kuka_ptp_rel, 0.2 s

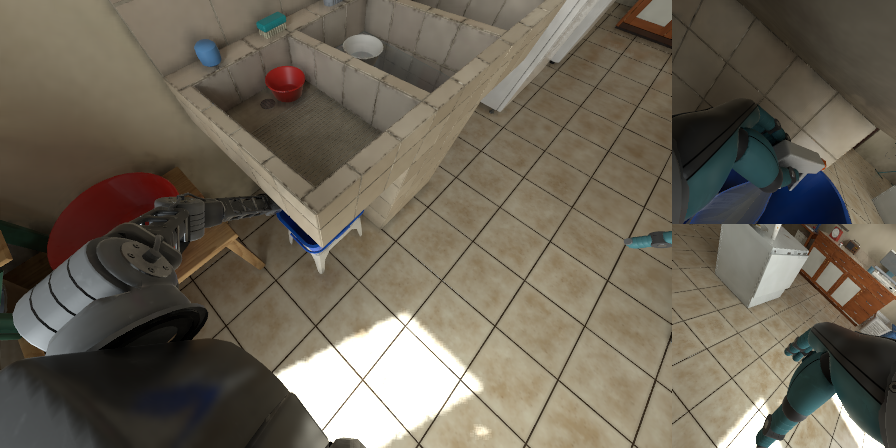R joints 128 31 -116 87 -90 102 -64, 590 -234 998, 3 5 -100, 34 -94 -4, 96, tips 15 -12 123, 21 106 124, 4 106 125, -13 107 122. L joints 9 48 -48 53 35 41 100, 519 427 498, 57 -78 -25, -81 -59 -4, 18, tips 16 -28 124, 24 -61 125, 11 -60 125, -10 -43 56. Torso joints 152. Base. Head 45 66. Camera 202 42 1293, 29 29 -91, 71 -70 0

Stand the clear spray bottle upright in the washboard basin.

R: PTP_REL {A1 0.03, A2 0.10, A3 0.00, A4 0.24, A5 0.04, A6 0.04, A7 0.13}
L: PTP_REL {A1 -4.45, A2 0.42, A3 4.41, A4 3.82, A5 3.40, A6 -1.03, A7 -5.68}
L: GRIP(2.7)
